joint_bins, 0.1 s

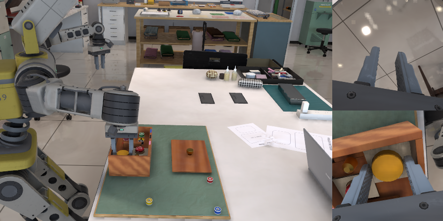R joints 99 50 -116 133 -99 72 12, 307 -172 84, 0 0 -100, -94 34 0, 48. L joints 114 92 -103 92 90 -101 -66, 343 541 204, 0 0 -100, -91 -42 0, 25. Torso joints 357. Base. Camera 110 -1136 693, 32 85 -41, 94 -34 3

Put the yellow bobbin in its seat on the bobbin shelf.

132 130 131 130 134 131 126 112 128 128 128 128 128 128 128 58 128 128 128 128
